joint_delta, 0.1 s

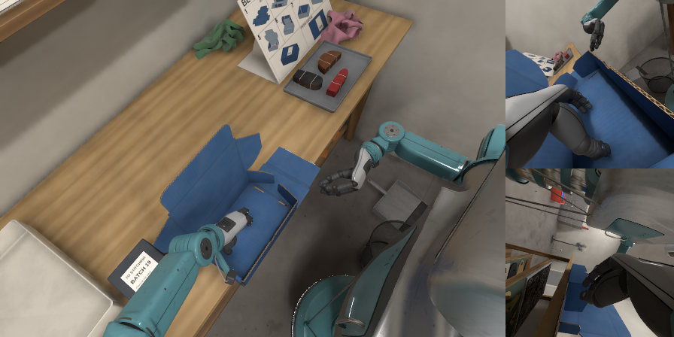R joints -19 27 13 111 115 -76 -152, 329 -203 888, 72 60 -34, -51 80 32, 4, tips 15 40 124, 22 63 126, 4 54 125. L joints 102 26 -127 97 116 -20 -37, 444 43 867, 1 -1 -100, -9 100 -1, 74, tips 15 -2 124, 21 -91 125, 4 -91 125. Torso joints 315. Base. Camera 229 172 1628, 35 -36 -87, -81 -58 -8

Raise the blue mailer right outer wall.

R504501499498500500502497t500500500i499492499m500500500 L478496504483502498485485t498488500i500500500m498495501 T499 B500500500
